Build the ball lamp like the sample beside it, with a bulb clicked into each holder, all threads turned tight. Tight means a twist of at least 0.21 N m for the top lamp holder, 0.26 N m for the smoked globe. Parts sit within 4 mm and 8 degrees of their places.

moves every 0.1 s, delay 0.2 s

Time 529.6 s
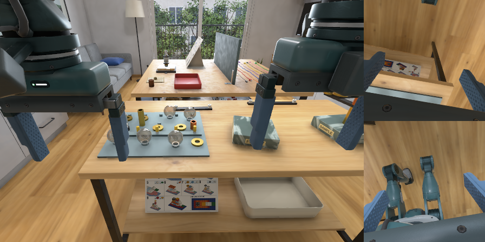C529 R539535298499600500600501499110e606495267 L463542300500600501400500500110e393500274 E500530

hold
R500498500 L500498500
R500494500e500494500 L500494500e500494500
R500489500e500488500 L500489500e500488500
R500483500e500482500 L500483500e500483500
R500479500e500480500 L500479500e500480500
R500474500e499478500 L500474500e501478500
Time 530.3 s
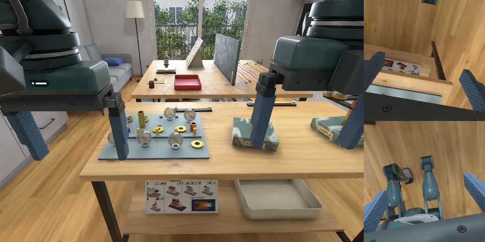C529 R539535298499600500600501499110e606496267 L463541300500600501400500500110e393501274 E500530

R500476500e499479500 L500476500e501478500
R500478500e500479500 L500478500e500479500
R500479500e500479500 L500479500e500479500
R500479500e500479500 L500479500e500479500
R500481500e500480500 L500481500e500480500
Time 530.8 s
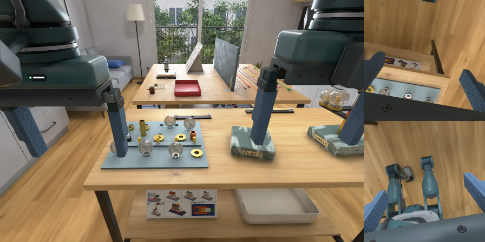C529 R539533298499600500600501499110e606496267 L463540300500600501400500500110e394501274 E500530

R500481500e500480500 L500481500e500480500
R500480500e500480500 L500479500e500480500
R500480500e500480500 L500480500e500480500
R500480500e500480500 L500481500e500480500
R500480500e500480500 L500481500e500480500
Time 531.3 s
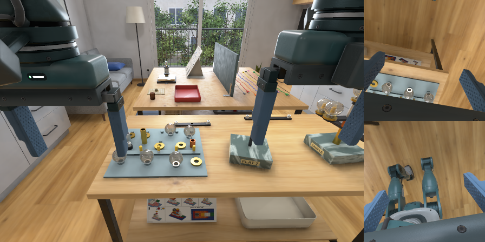C529 R539533298499600500600501499110e606496267 L463539300500600501400500500110e394500274 E500530

R500481500e500480500 L500481500e500480500
R500481500e500480500 L500480500e500480500
R500480500e500480500 L500479500e500480500
R500480500e500480500 L500480500e500480500
R500481500e500480500 L500482500e500480500
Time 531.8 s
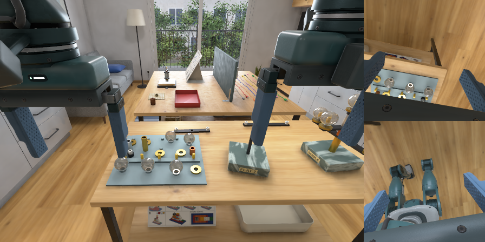C529 R539533298499600500600501499110e606496267 L463540300500600501400500500110e394500274 E500530

R500484500e501481500 L500484500e499481501
R500489500e501485501 L500489500e499485501
R500495500e501492501 L500495500e499492500
hold
hold
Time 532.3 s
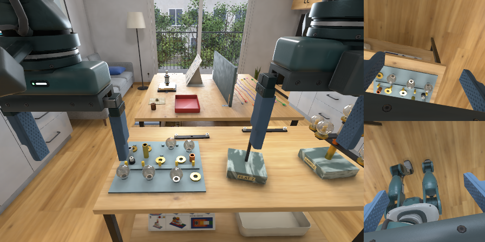C529 R539535298499600500600501499110e606496267 L463542300500600501400500500110e393500275 E500530

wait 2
E506503
E527512
E557526
E585538
E595543
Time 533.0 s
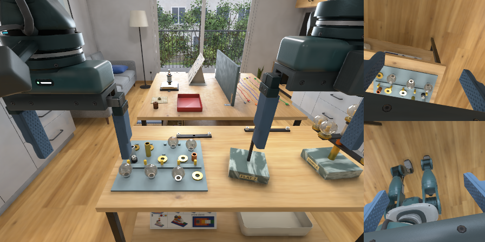C530 R541535296499600500600501496110e608495264 L466541302500600501400500503110e395500278 E502530

E582537
E552524
hold
hold
hold
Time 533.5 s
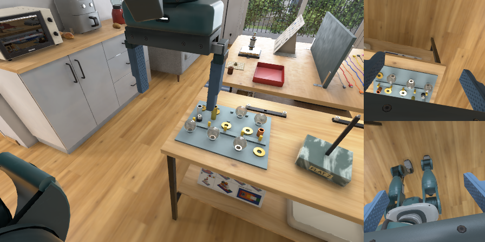C541 R566530275499600501590501456110e613491218 L499537311500600501410500543110e424495318 E526541

hold
hold
hold
R511505496500504500500 L491507507500497500460
R524510492499509499500 L480515516500494500460
R536515488499514499500 L471523523500491500460
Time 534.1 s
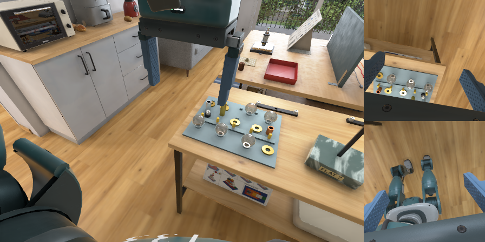C542 R568530273499600501588501452110e613491215 L501537311500600501411500546110e427495320 E528542

R544518485500517500500e516524470 L465528528500489500460
R550520483500519500500e516528466 L461531532500487500460
R552520483500520500500e514531468 L459531533500487500462
R552520482500521500500e511533469 L459532533500487501500
R553520481500521499500e508533471 L459532534500486501500
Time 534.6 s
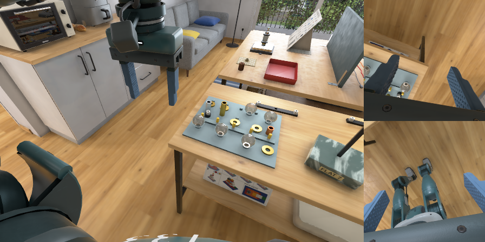C542 R590540266499600500570501429110e621502202 L483551326501600501404501527067e411509320 E528542

R552519478499521499500e506534472 L459532534500486500500
R551518476499520499500e503533473 L458531534500487500500
R547515473500519499500e500532473 L458531534500487501500
R543512471500519499500 L458531535501487501500
R535510474500516499500 L458531535501487501500
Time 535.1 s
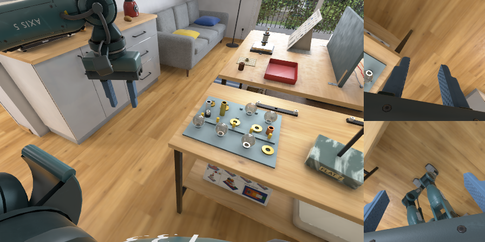C542 R618550254499600500538500408110e625520186 L460568344501600499400501502043e395526312 E528542

R526507480500511499500 L458531535501486500500
R514503489499506499500 L457531535501486500500
L457531535500487500500
L458531536500487500500
R500499501500500500500 L458531536501487501500
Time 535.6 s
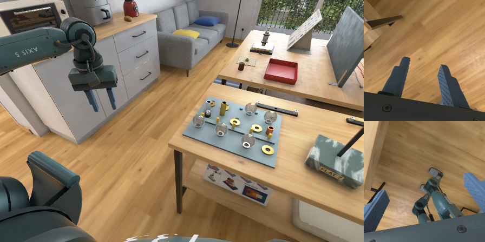C542 R632554244500600500518500402110e624532177 L437586362500600500403500477043e388535306 E528542

L458531536501486501500
L458531536501486500500
L459530535501487500500
L461528533501488501500
L469523528501490501500
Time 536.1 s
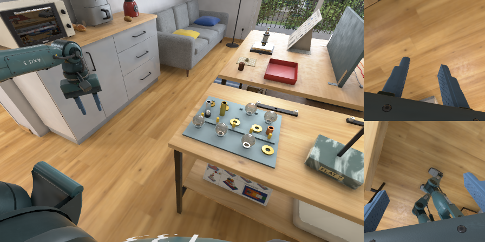C542 R632554244500600500517500402110e624532177 L414603381501600499411500454043e391536309 E528542

L477517522502492500500
L488508514
L497502506
hold
hold
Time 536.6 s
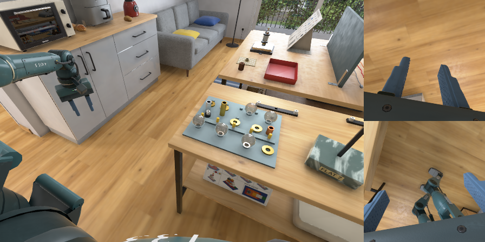C542 R632554244500600500517500402110e624532177 L401613391500600500419500442043e400538318 E528542

hold
hold
hold
L501499501
hold
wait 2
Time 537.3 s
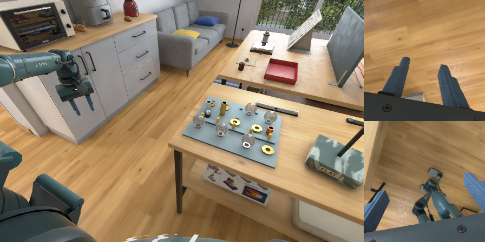C542 R632554244500600500517500402110e624532177 L402612392500600500419501442043e400538319 E528542

B501499499
B504496497
B508491494
L501500500 B513486491
B517482487
B520478484
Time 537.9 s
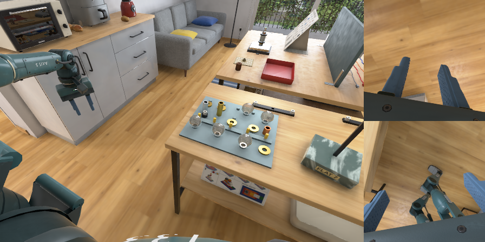C542 R632554244500600500517500402110e623532177 L402612392501600500419501442043e399538318 E528542

B523474482
B526470479
B529468477
B531466476
B533464475
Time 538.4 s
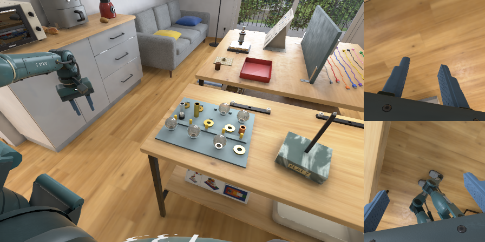C542 R632554244500600500517500402110e622532178 L402612392500600500419501442043e397538317 E528542

B534462474
B534461473
B534461473
B533463473
B532464474
